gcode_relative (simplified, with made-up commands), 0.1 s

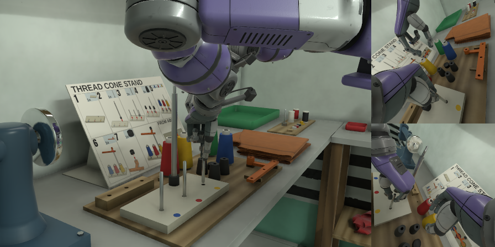R 517 -56 182, 0 0 -100, 77 64 0, 35, tips 15 22 124, 23 72 125, 6 72 125, -10 40 66. L 453 54 112, 1 -1 -100, -76 64 -1, 0, tips 15 -36 124, 16 -55 126, 6 -45 66, -10 -41 59. Base. Camera 41 734 360, 55 -81 -21, -82 -57 1

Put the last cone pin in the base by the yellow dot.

T2 G91 G1 X0.4 Y0.1 Z-2.3 A-0.7 B-0.3 C0.0 S0.0
